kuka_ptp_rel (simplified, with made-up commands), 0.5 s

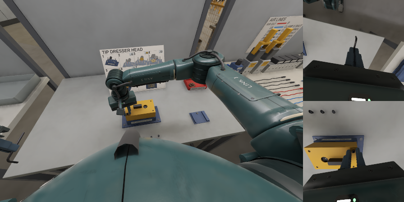R joints 85 4 -98 88 -95 81 -108, 410 61 963, 1 0 -100, -22 98 0, 15. L joints 91 103 -89 129 -89 91 -154, 276 422 1048, 0 0 -100, -1 100 0, 4. Torso joints 474. Base. Head -10 50. Camera 105 -13 1398, 63 -11 -77, -17 -99 0

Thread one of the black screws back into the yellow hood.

R: PTP_REL {A1 0.71, A2 0.06, A3 -0.82, A4 -0.12, A5 1.19, A6 -0.94, A7 -51.71}
R: GRIP(0.5)
L: GRIP(0.2)
